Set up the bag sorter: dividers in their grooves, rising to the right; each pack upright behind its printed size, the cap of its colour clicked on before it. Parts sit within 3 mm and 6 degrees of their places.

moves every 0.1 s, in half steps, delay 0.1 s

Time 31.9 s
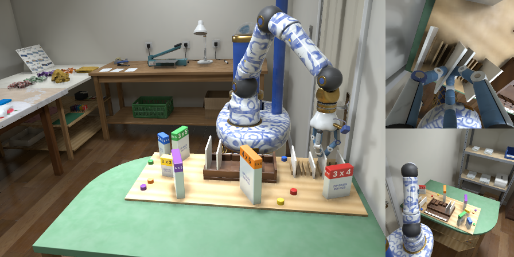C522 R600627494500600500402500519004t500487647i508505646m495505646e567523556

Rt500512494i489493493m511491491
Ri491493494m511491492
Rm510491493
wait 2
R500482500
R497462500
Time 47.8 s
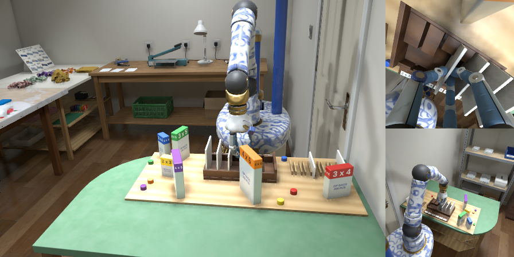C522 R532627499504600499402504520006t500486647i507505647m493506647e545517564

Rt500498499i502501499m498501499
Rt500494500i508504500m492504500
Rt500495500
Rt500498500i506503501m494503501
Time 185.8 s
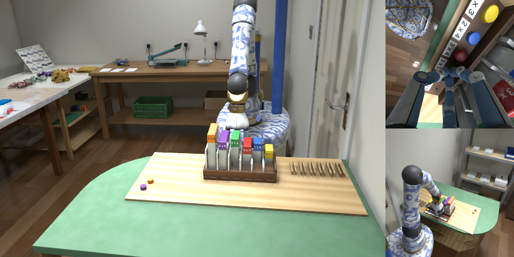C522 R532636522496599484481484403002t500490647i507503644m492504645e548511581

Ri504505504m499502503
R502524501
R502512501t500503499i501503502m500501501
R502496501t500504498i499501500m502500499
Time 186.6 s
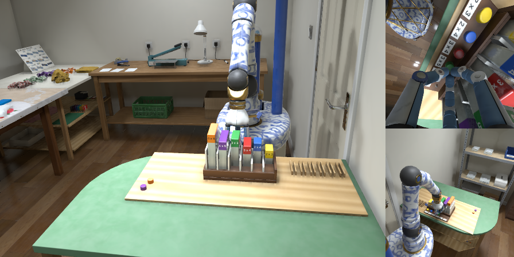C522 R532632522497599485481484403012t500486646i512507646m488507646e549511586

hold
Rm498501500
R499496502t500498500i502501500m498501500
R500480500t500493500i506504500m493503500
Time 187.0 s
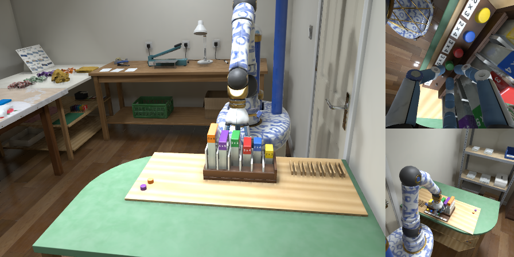C522 R532631522497599485481484403023t500481647i517509647m484510647e549511586

R500458500t500493500i506504500m494503500
R501430498m495503500
R500410497
R497398500
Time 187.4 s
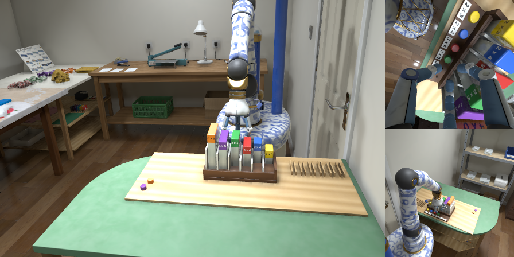C522 R532618522497599484481484403036t500474647i522513647m477513647e549510597

R489396505
R470408510502496501500
R447428515504494501500e492504531
R422454522504490501500
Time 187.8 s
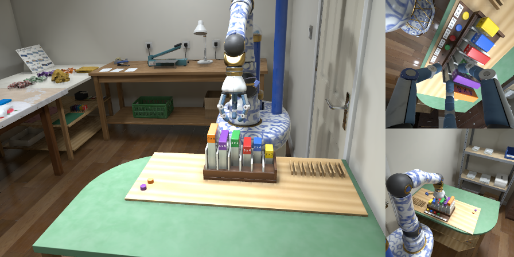C522 R526599524497599485483485403037t500474647i523513647m477513647e549510607

R405478522504488501500
R396500520506488502500
R393514514506486502500
R390522504506484502500
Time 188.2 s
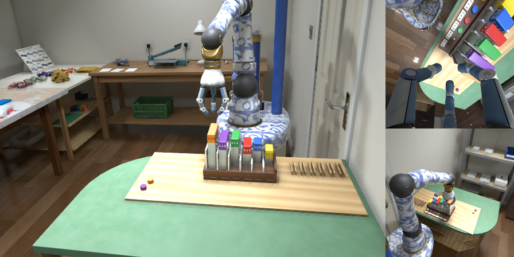C522 R506597528498599488493488401037t500474647i523513647m477513647e547510602

R392524495506484502500
R393524484505484504500
R396526473505484504500
R398526460505484504500
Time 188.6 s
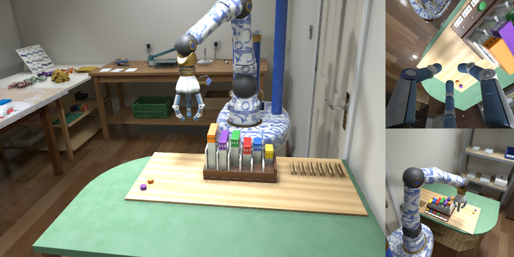C522 R484602526499600492505492400037t500474647i523513647m477513647e542512581

R403526449506484502500
R413526436504484501500
R420526427503484502500
R429526418503484502500
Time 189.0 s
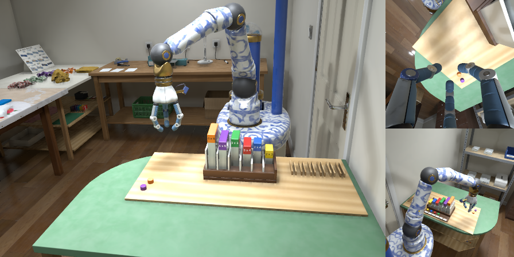C522 R465607513500600496516496401037t500474647i523513647m477513647e531522559

R435526413504484501500
R443530409503486500500
R450536406502488501500
R459550410502488501500
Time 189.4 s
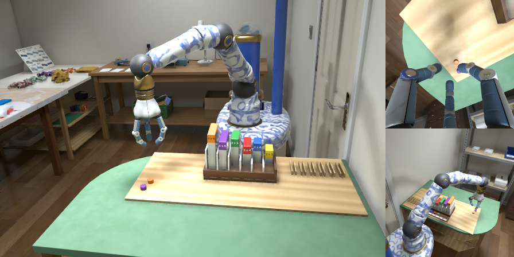C522 R453612495500600500526500404037t500474647i523513647m477513647e518538544

R469566418500490500500
R479580437500492500500
R487582461
R494570478
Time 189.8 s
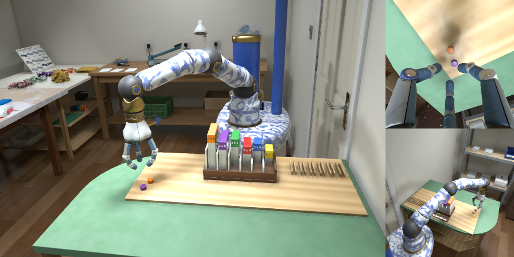C522 R448625483500600502532501405037t500474647i523513647m477513647e510553537

R499552492
R498528499
R500508500
hold
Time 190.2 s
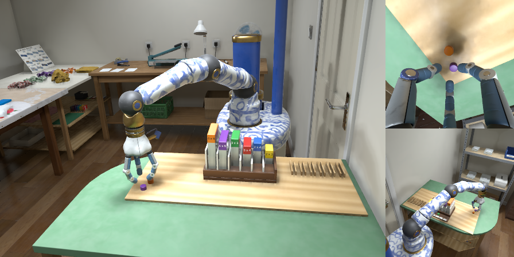C522 R448634481500600501532501405037t500474647i523513647m477513647e508559534

hold
R502516501
R503530500500498500500
R501536498
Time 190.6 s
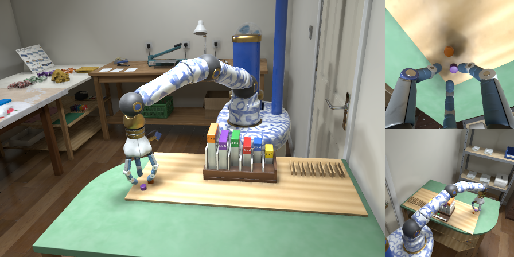C522 R448637481500600501532501405037t500474647i523513647m477513647e508559534

R500532500
R500520500
hold
hold
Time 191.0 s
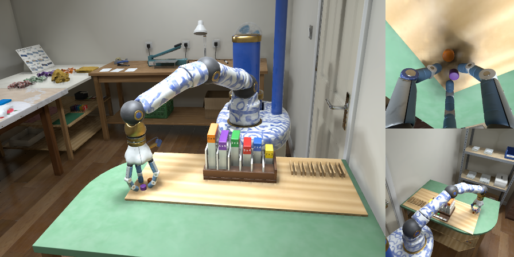C522 R448642481500600501533501405037t500474647i523513647m477513647e508561533

Rt500503500i497498500m503498500
Rt500505500i495497500m505497500
Rt500505500m505497500
Rt500501499i498499499m502499499
Rt500505498i494496497m506496497
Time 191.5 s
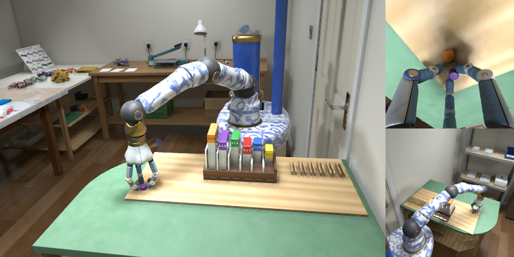C522 R448641481500600501533501405027t500479647i518511647m481511647e508561533

Rt500502500i499499500m502499500
Rt500502500i496498499m504498499
Rt500504498i491496496m509496496
Rt500508497i488493494m512494494
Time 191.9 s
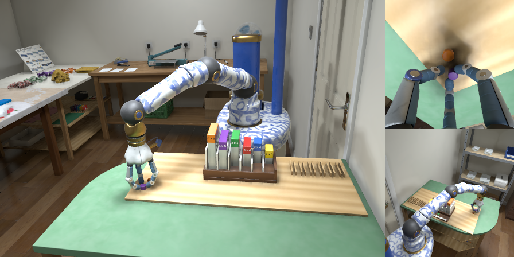C522 R448641481500600501533501405022t500481646i517509646m483509646e508561533

Rt500505498i490495495m510495495
Rm509497496
Rt500493504i501505502m499504502
Rt500492504i501506502m499505502
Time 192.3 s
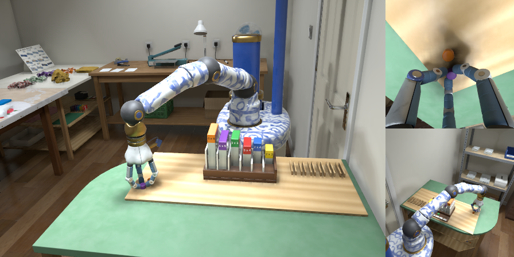C522 R448641481500600501533501405016t500486644i516505645m484506645e508561533

Rt500495503i501506502m500505502
Rt500499500m501503501
Rt500501499
R502492501i499501500m501501500
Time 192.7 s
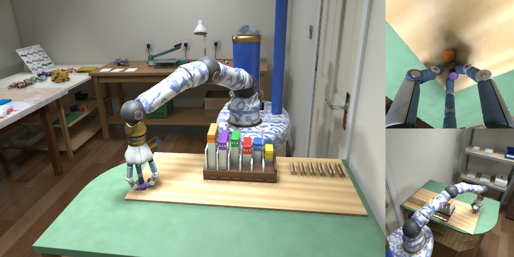C522 R448641481500600501533501405025t500480647i518511647m483511648e508561533

R502474501i499500500
R509450504500502500500m501499499e518474503
R522428511500504500500i498499499
R539416521497508500500
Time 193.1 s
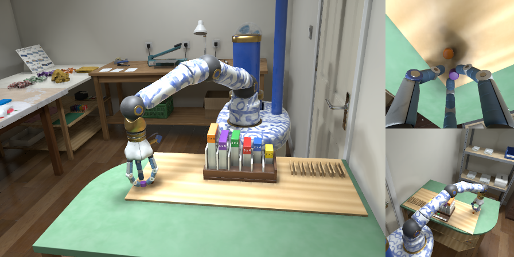C522 R449634482500600500532500405025t500481646i518512648m483511647e511555534

R555418533497512500500i498498499m501499499
R568426542497514500500
R576436545498514499500i498498499m502498499
R581444549498516499500
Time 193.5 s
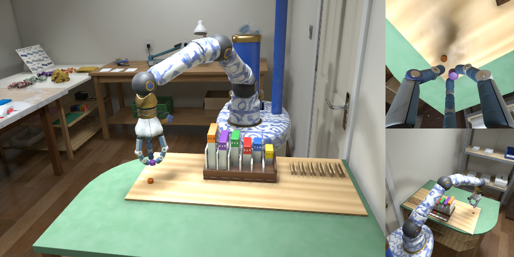C522 R461618489499600497524498403024t500481646i517510647m483510647e525536543

R585450550498518499500
R587452551498518499500m502499499
R585454550498516499500
R584454551498516499500
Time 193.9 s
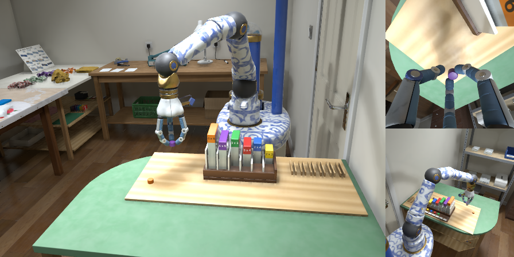C522 R479608499499600495512495401023t500481646i517510647m483509647e538521558

R587456551498518499500m502500499
R587456551498518499500
R587456551500518497500
R588462552500518497500i497500499
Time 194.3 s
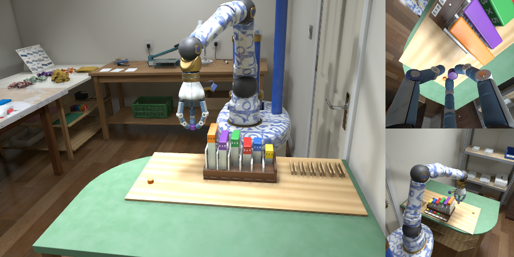C522 R497598509498600492499492400023t500481646i517509647m483509646e546512579

R590472553498518499500
R587494551498518499500m502500500
R576522545498516499500
R560554536498512499500m503500500
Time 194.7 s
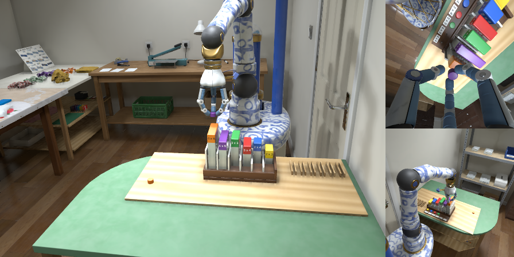C522 R515595520497600491486490401023t500481646i517510647m483509647e546510600

R543580526500508497500
R527598514500506497500
R511606505m503500499
R503604502
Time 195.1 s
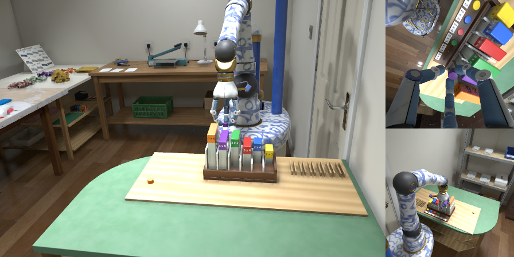C522 R523613525498599490481490402023t500481646i517510647m483510647e547510596

R500596500
R500582500i497499499
R499562502
R499538502
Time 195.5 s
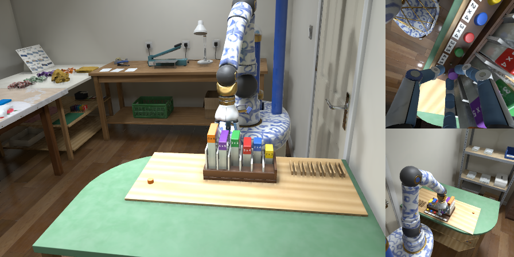C522 R523632525498600490480490402023t500481646i517510647m483510647e548511581

R500516500
R500504500m503499498
hold
hold
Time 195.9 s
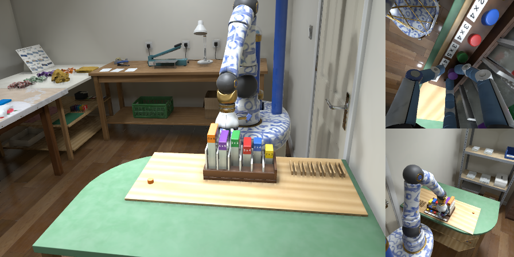C522 R523635525498599490481490402023t500481646i517509647m483510646e549512579

Ri497500499
hold
R498504499
R500508497
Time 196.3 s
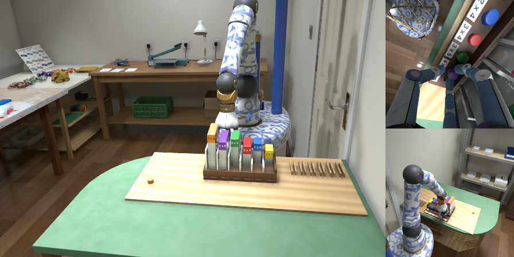C522 R523636525498599490480490402023t500481646i517509647m483509646e549512579

R500510497m503500500
R500510500
R500508500
hold
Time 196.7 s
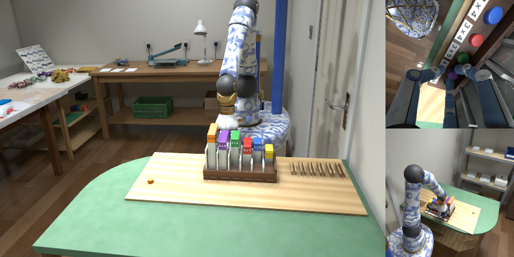C522 R523638525498599490480490402023t500481646i517509647m483510647e549512577

hold
hold
R500502500
hold
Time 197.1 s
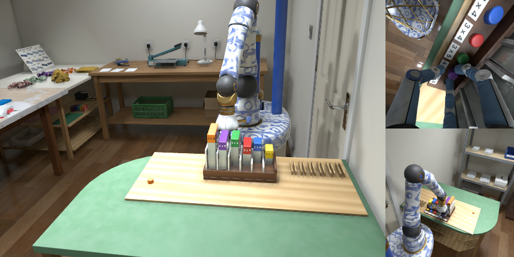C522 R523638524498599490481490402023t500481646i517509647m483510647e549512576

R500502500
Rt500497500i499502499m500501498
Rt500496500i501503499m498502498
Ri502503499
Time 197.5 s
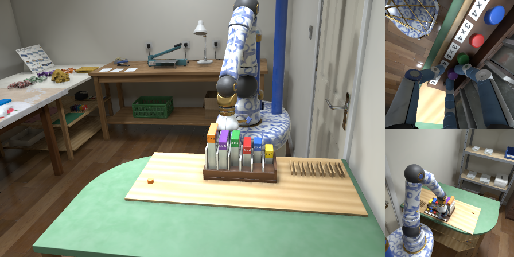C522 R523638524498599490481490402026t500478646i517511646m482510646e549513576

Rm498502499
Ri502501500m498501501
R500494500i502501501
R500486500t500502500i501500501
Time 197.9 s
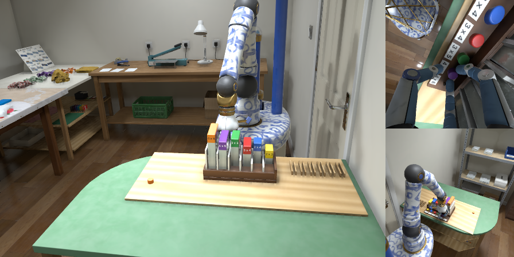C522 R523638525498599490480490402030t500477646i519512646m480512646e549512576

R500482500t500505500i498498501m503498501
R500482500
R500488500497500500500t500505500i496497500m504497500
R500492497494500501500t500504500i496497500m504497500
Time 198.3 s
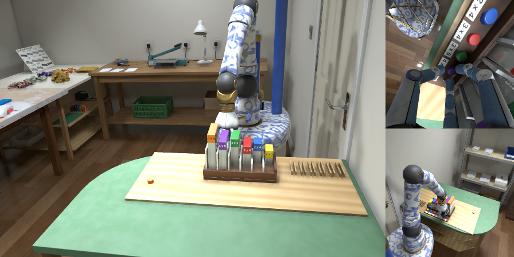C522 R523635524498599489481489403023t500482646i517510647m483510647e548512580

R500498497492500501500t500504500i496497500m504497500
R500500497493500502500t500504500i496497500m504497500
Rt500504500i495497500m505497500
R500502500t500504500i495497500m505497500
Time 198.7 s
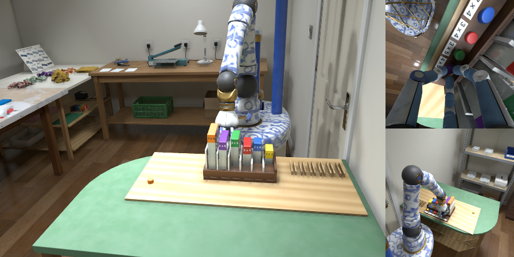C522 R523634524496599485481484403012t500487646i512507647m488507647e548511582

R500506500498500499500t500503499i496498498m504498498
R500510500t500508496i489494494m511494494
R499512502t500502500i497498499m503498499
R500514500t500504498i494497497m506497497
